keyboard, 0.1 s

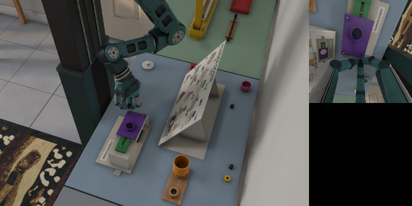R -97 996 776, 0 100 0, -80 0 59, 10, tips 0 -13 151, 12 7 151, -12 7 152. Base. Camera 1159, 0 78 62, 100 0 0

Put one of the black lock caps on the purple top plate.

> f2 x10
